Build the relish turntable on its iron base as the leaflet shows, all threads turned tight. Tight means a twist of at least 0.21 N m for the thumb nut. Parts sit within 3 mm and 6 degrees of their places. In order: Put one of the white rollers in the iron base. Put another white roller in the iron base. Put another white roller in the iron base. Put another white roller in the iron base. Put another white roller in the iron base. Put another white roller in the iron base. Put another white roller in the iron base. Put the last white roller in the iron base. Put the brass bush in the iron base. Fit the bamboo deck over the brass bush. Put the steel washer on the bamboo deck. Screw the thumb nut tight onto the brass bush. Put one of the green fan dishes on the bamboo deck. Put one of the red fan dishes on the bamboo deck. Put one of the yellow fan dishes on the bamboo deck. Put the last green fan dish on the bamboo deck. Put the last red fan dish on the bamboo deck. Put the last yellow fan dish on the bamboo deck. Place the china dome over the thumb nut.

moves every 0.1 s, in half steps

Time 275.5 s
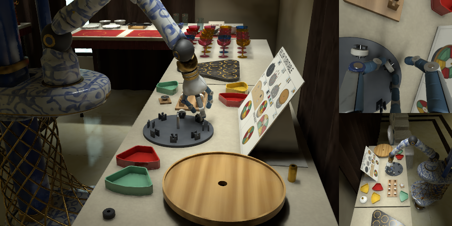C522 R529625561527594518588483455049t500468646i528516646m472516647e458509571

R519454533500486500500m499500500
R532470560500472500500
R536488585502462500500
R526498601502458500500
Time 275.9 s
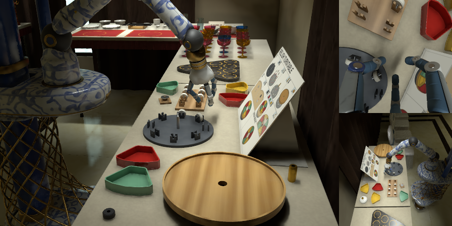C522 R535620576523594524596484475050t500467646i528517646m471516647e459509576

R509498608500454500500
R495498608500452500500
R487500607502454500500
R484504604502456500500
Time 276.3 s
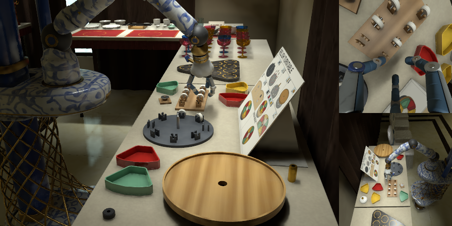C522 R535620597514594530598484506050t500467646i528517646m471516647e462511583

R484506594502460500500e508510535
R487512571502470500500
R491516546502480500500
R495510521
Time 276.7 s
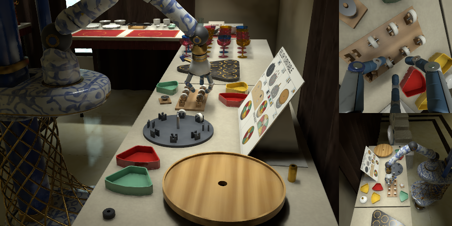C522 R532622614506594533594483529050t500467646i528517646m471516647e463513589

hold
hold
hold
R502516500
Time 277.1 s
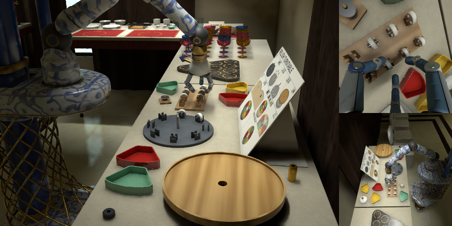C522 R532623614507594534594483529050t500467646i528517646m471516647e464513589

R502532502
R502540502500498500500
R500536500
R500522500
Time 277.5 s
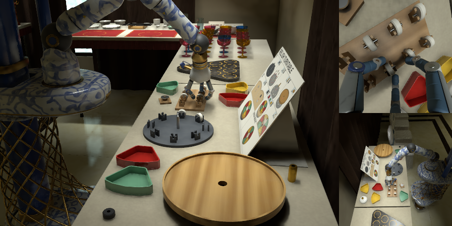C522 R532631614506594534594483530050t500467646i528517646m471516647e467518589

hold
hold
Rt500502501i499499501m503499500
Rt500508501i494496501m505498500
Rt500510500i492495500m505497500
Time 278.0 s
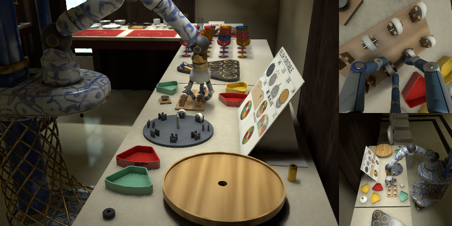C522 R532631614506594534594483530043t500471647i526515647m474515647e467519589

Rt500506500i495497500m505497500
Rt500501500i496498500m505497500
Rt500504499i497498499m503498499
Rt500507497i494496497m506497497
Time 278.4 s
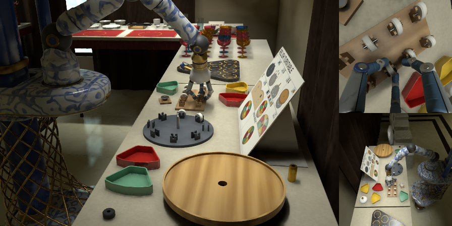C522 R532631614506594534594483530034t500474647i520512647m478513647e467519589

Rt500506498i496498498m503498498
Rt500507498i496498499m504497498
Rm504496499
hold
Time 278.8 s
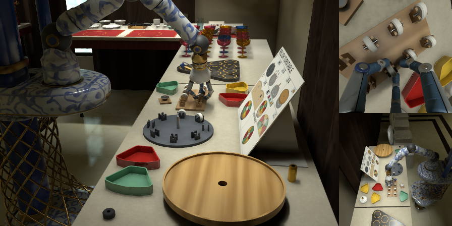C522 R532631614506594534594483530030t500476647i516509645m478514646e467519589

Rm504494498
hold
R500496500t500503499i501500500m503495498
R500472500
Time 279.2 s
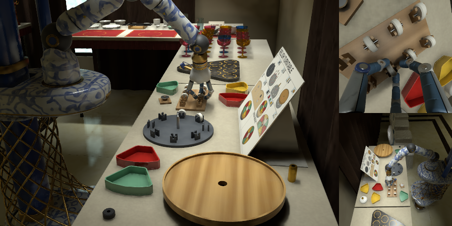C522 R532630614506594534594483530029t500476647i516509645m478514646e467518589

R495448495500498500500
R478434475500488500500
R460436452500478500500
R442454428500466500500
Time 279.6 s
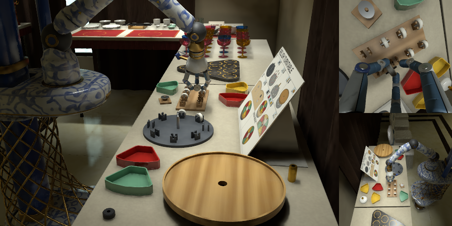C522 R528618609504594534591483538030t500476647i516509645m478514646e461509585

R428474414500458500500t500505498i499500499m505494498
R420488407500456502500i498499499m505493498
R418496406500454502500t500506498i497499499m506493497
R420502405500454502500t500507498i497498499m507492497
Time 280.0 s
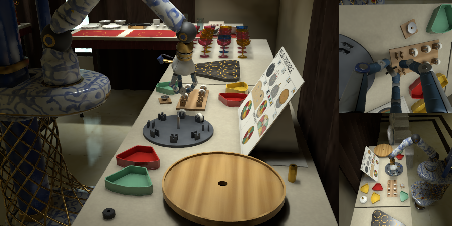C522 R508615587492594533572482567028t500477647i514508644m478514646e453503574

R420506405500454502500t500507497i497498499m508491496e478488463
R423518411500456502500
R431530420500460502500t500506498m506492497
R450540443498472502500i501501500m505493497
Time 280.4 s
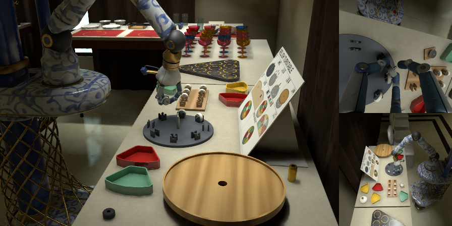C522 R494618571483594530551482584026t500477646i512507643m479514646e449501566

R473542470498484500500
R490528489t500506498i502501501
Rt500505498i503502501m503494498
Rt500504499i503502502m503495499
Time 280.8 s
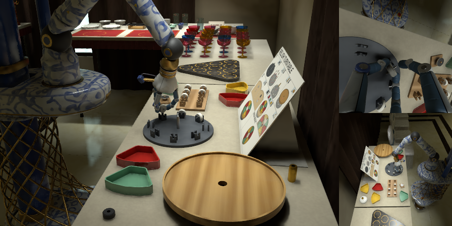C522 R490624567481594529545482588028t500477647i514508644m478514646e451504563

hold
R500500500
R498506500498498500500
R498510500498498498500
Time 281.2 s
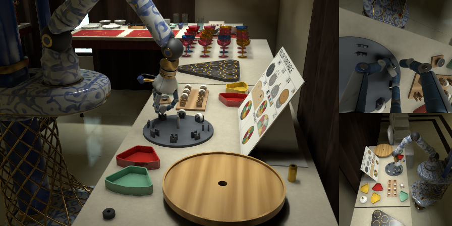C522 R490625567481594527544483588030t500477647i516509645m478514647e451504563

R498508500498498498500
hold
Rt500503499i501501500m502495499
Rt500502499i502501500m502496499
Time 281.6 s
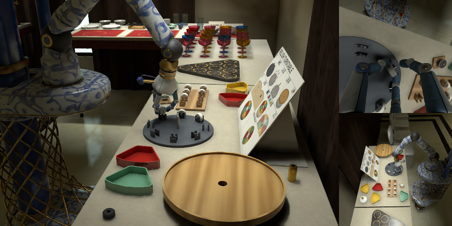C522 R490626567481595527543484589031t500477647i517510645m477514647e451504563

Rm502497499
R500502500i502501501
R500506500t500504499i499499500m505495498
R500510500
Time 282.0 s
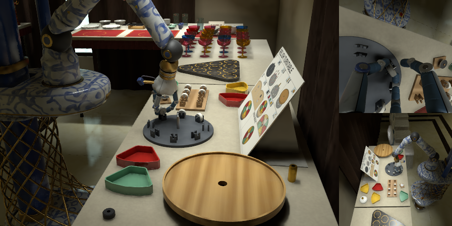C522 R490627567481595527544484589032t500476647i518510646m477514647e452505563

R500514500
R500516500t500504498m504496498
R500516500
R500514500
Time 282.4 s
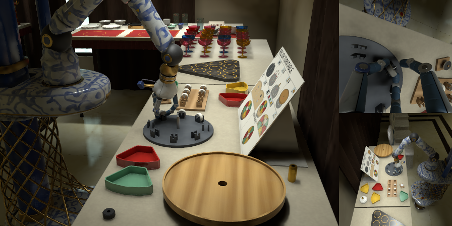C522 R490630567481594527544484589030t500477647i517510646m478514647e453507562

R500510498t500503499m503496499
Rt500501500m501499500
R500500500t500499500i501500500m499500500
Rt500498500i501501500m499500500
Rt500498500i502501500m498501500
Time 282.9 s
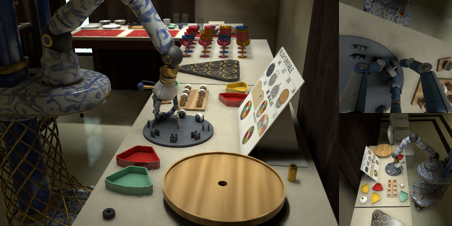C522 R490631567481595527544484589032t500475647i517509646m477515647e454507562

Rt500497500i503502500m498501500
Rt500494500i507504501m495502500
Ri508505501
Rm498500500
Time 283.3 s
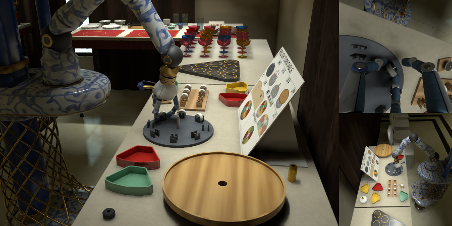C522 R490631567481595527544484589043t500470647i523513646m473517647e454507562

hold
Ri502501500
hold
hold
R500478500
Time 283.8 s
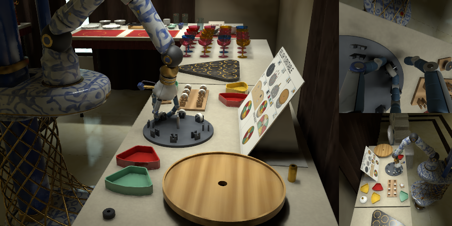C522 R490631567481594527544484589047t500469647i527515646m473516647e454507562

R500456502500502500500t500498500i502501500m499500500
R506450515500508500500
R516458534500516500500
R530472562500528500500
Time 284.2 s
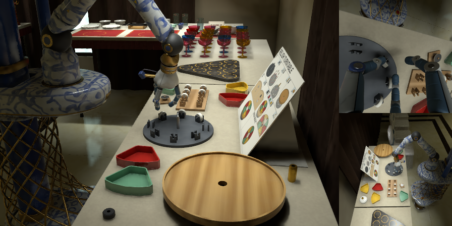C522 R493621572484595528551484584050t500467647i528516647m472516647e450502566

R540482585502538502500
R546490598502544502500
R546496600502546500500
R547500602502546500500
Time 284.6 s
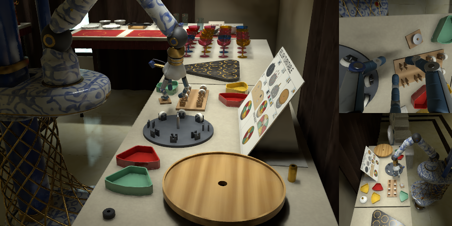C522 R503619593493594533576484563050t500467647i528516647m472516647e451501574

R546500600502546500500
R546504598500546498500
R541508591500542498500
R531512568502532498500
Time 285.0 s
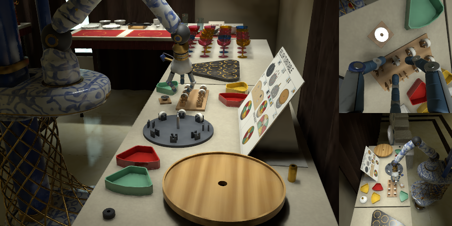C522 R513621614504594533592484536050t500467647i529516647m472516647e454502585

R521514543502520498500
R511510520502510498500
hold
hold
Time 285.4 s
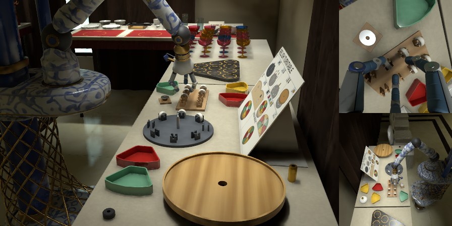C522 R515622618507594534594483530050t500467647i529516647m472516647e456504589

hold
R500516500
R502534500500498500500
R502540498e521524505
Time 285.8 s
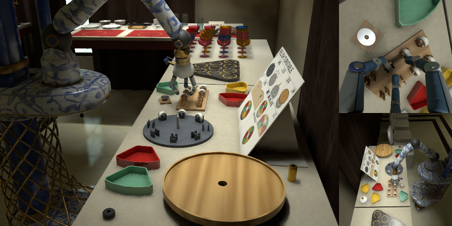C522 R515627617506594534594483530050t500467647i529516647m472516647e458506588

R502536498e519522505
R500520500e510514500
R500506500500500500500e504504497
hold
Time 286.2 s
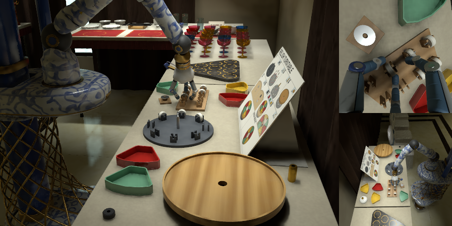C522 R515631617506594534594483531050t500467647i529516647m472516647e460509588

Rt500504500i498499500m503498500
Rt500506500i496498500m505497500
hold
Rt500506500i496498500m505497500
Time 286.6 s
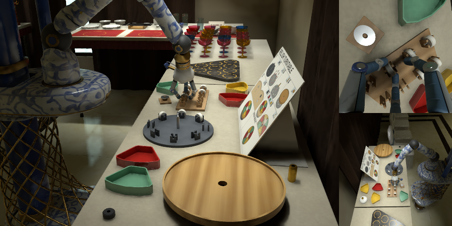C522 R515631617506594534594483531041t500472647i525515647m476514647e461509588

Rt500505500i496498500m505497500
Ri496498500
Rt500502499i499500500m502498499
Rt500505498i496498498m506496497
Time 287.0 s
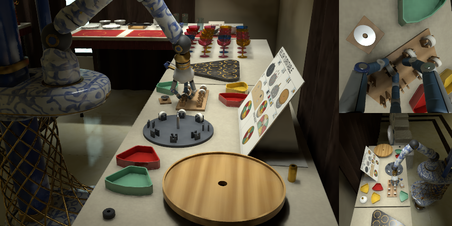C522 R515631617506594534594483531036t500474647i522513646m478513648e460509588

Rt500508497i493496497m510493495
Rt500509497
Ri494496498
Ri497498499
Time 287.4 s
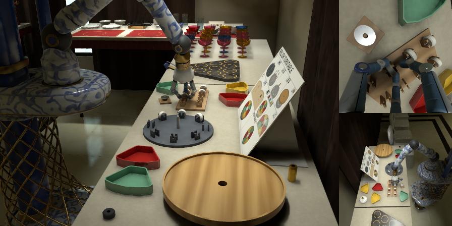C522 R515631617506594534594483531029t500476647i515509644m480513647e461509588

Rm509492496
hold
hold
R500472500
R497444494500496500500
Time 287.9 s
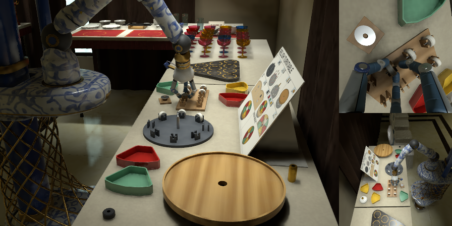C522 R516629617506594534594483530028t500476647i514508643m480514646e459508589

R485432472500480500500
R472436442500462500500m506490496
R458454416500444502500
R449476399500432502500
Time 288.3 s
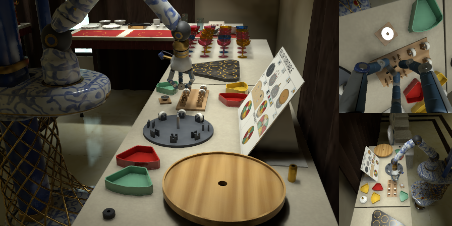C522 R511617609500594534586482548027t500476647i514508643m481514646e452500582

R448492391500428502500
R446498389500426502500
R444500387500426502500m505489497
R442502388500426502500
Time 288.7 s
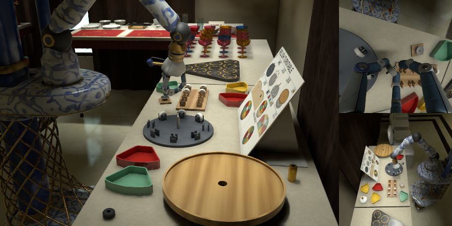C522 R497615583481594529544482588027t500476647i514508643m481514646e450500571

R442502390500424502500e491502469
R444506391498424500500
R447518395498428500500
R450530405498436502500
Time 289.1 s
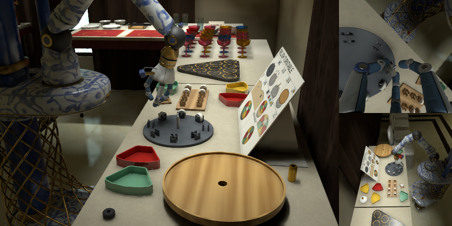C522 R484616559469594514491482598028t500476647i514508643m479513647e447500564

R465540435498456502500
R480544465498476500500
R492530487500490500500
R497510496500496500500
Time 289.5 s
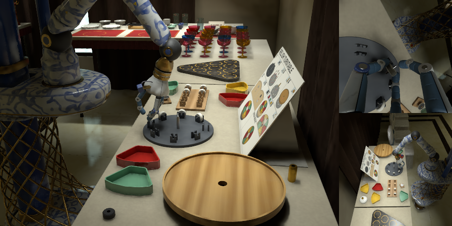C522 R479624549466594507470482594028t500476647i514508643m479513647e449504560

hold
hold
R502504500
R500508498500502498500
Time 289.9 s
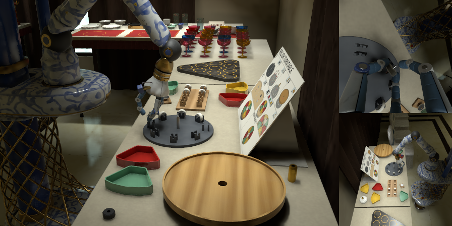C522 R479625549466594507470482594028t500476647i514508643m479513647e450504560

R500506498
R500502500
hold
hold
R498502500
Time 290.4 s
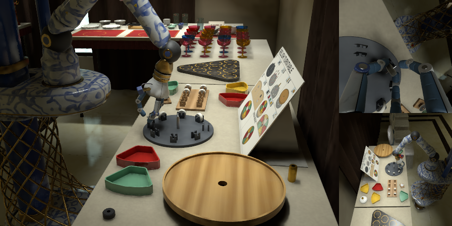C522 R479626549467594507470483594028t500476647i514508643m479513647e450504559

R498506498
R500510498
R500514500
R500518500
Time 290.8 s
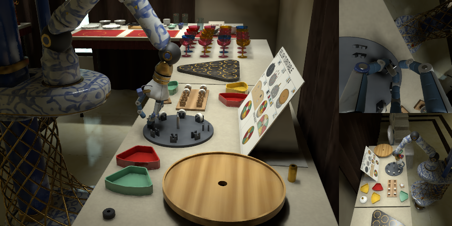C522 R479628549467594507470483594028t500476647i514508643m479513647e451506559

R500518500
R500512500
R500508500t500506498m505493497
Rt500502499m502497499
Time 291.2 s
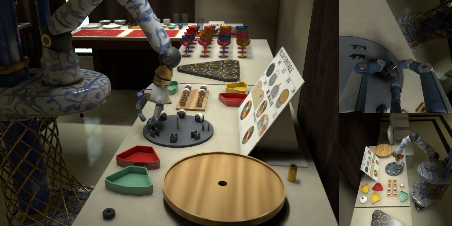C522 R479631549467594507470483594028t500476647i514508643m479513647e452508558

Rt500499500m499500500
Rt500498500i501501500m499500500
Rt500498500i502501500m498501500
Rt500498500i503502500m498501500
Rt500495500i507504501m495502500
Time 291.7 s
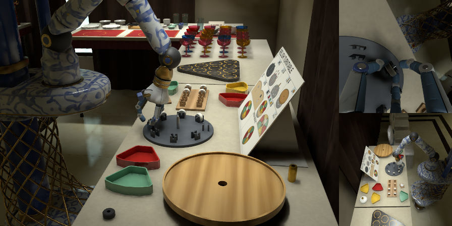C522 R479631549467594507470483594033t500473647i516509643m477515647e452508558

Ri509505502
Ri509505503
Rm499500499
Ri504502501
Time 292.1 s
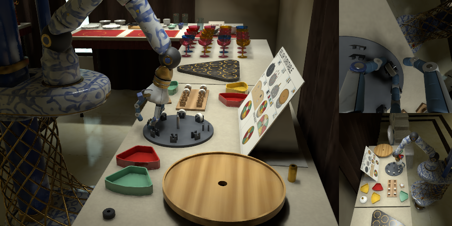C522 R479631549467594507470483594045t500469647i525514646m473516647e452508558

hold
hold
hold
R500476500
R502456502500498500500t500498499i502501500m498501500
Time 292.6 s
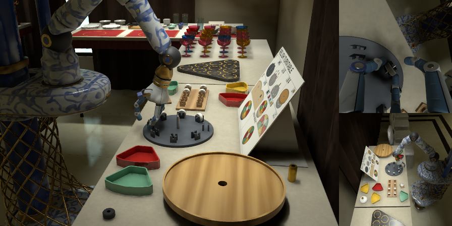C522 R479631549467594507470483594047t500469647i527515646m473516646e451506558

R518454511500490500500
R542466524500480502500
R571480541500466502500
R590492557500454500500
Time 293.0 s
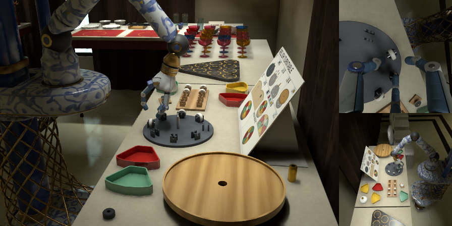C522 R485622552466594503460483590050t500467646i528516646m472517646e452506563

R588500579500444500500
R574502598500438500500
R556502611500436498500
R545502616500436498500e522514575
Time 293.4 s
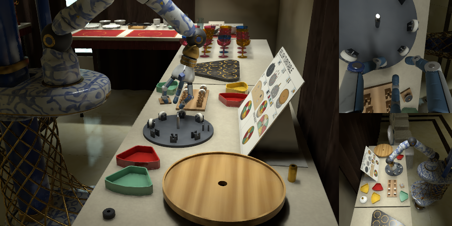C522 R505622573468594486423482561051t500467646i529516646m471517646e461512574

R535502620500434498500
R529502621500436498500
R525502622502438500500
R521502622502436500500
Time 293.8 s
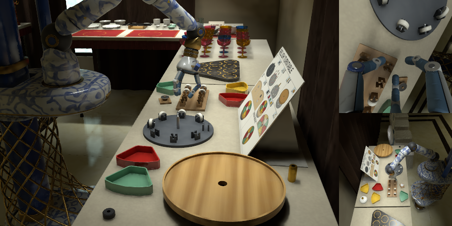C522 R512622599478594473403482517051t500467646i529516646m471517646e465516590

R519502619500438498500
R516500613500444498500
R510500590502454500500
R508500562502468500500
